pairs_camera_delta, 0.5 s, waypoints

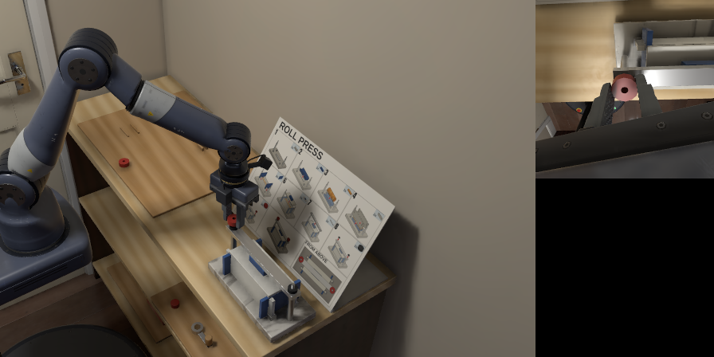R -81 95 1404, -4 77 64, 77 43 -47, 30. Base. Camera 1122, 4 -77 -63

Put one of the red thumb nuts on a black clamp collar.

position x=+1 y=+0 z=+0 rotation rx=-2.6 ry=+47.1 rz=+38.8 grip=-30 | base forward=+0 left=+0 turn_left=+0.0
